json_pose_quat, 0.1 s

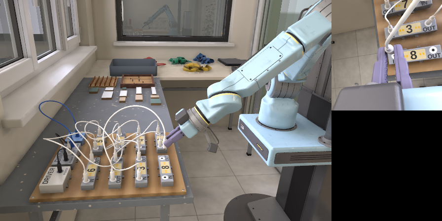R 564 334 152, 76 0 -65, 1 -100 0, 10. Camera 642 968 500, -10 -92 -37, -99 10 2
{"arm": {"position": [0.564, 0.334, 0.152], "rotation": [0.000, -0.909, -0.004, -0.417], "gripper": 0.010}}

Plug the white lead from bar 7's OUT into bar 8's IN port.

{"arm": {"position": [0.563, 0.335, 0.108], "rotation": [0.001, -0.909, -0.004, -0.416], "gripper": 0.000}}
